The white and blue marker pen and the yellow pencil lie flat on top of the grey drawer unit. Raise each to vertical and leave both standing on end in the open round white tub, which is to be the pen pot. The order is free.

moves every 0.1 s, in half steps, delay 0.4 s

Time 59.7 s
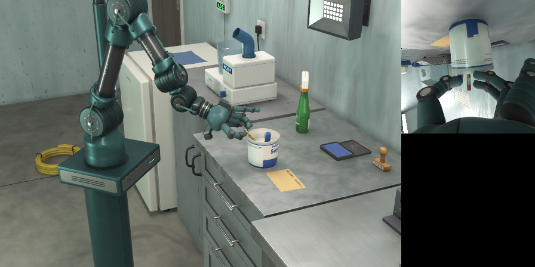C525 R534691673587540470536491593018t500480628i535602630m512517630r488517630l465602629

Rt500505500m500495500r500495500
R501500501t500504500m500495500r500495500
Rt500504500m500495500r500495500
Rt500504500m500495500r500495500
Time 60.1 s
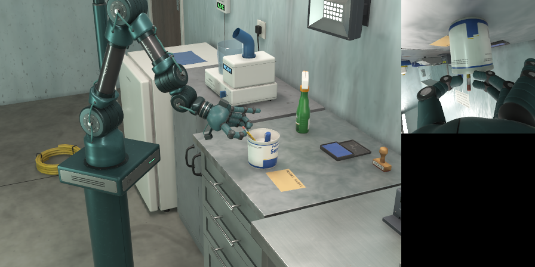C525 R534691673587540470536491593014t500482629i535602629m512515631r488514631l465598633

Rt500504499m500495500r500495500
Rt500505499m500496500
Rt500501499m500500499r500499499l500504496
Rt500501498i500496504m500500499r500499498l500502498
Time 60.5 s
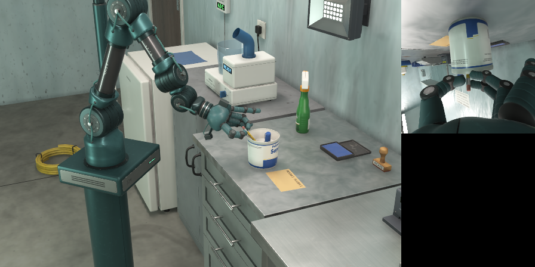C525 R534691673587540470536491593004t500486629i535603629m512509631r488509631l465598633

Ri500494505l500499500
Rt500502499i500494505m500498500r500497499l500499501
Ri500495504
Ri500495504m500499500l500501499
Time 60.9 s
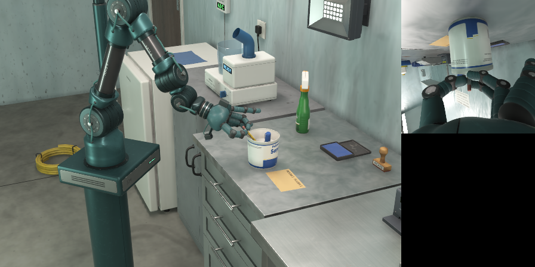C525 R534691673587540470536491593000t500489629i535603629m512506630r488506631l465598633

hold
Ri500498501
Rl500498501
R503498500500500503500l500497502
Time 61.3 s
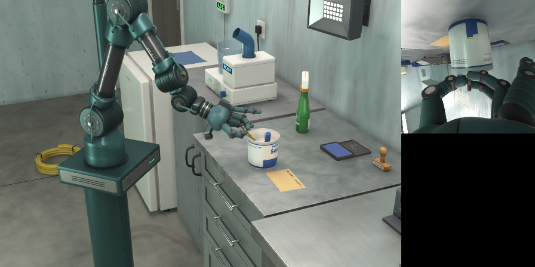C525 R534691673587540470536491593000t500489628i535596635m512504630r488506631l465596635

R506494500500500506500i500498501l500497502
R515488498501500514500l500497502
R524482497501498523500
R535474494503498530500t500502499m500500501r500498499l500498501
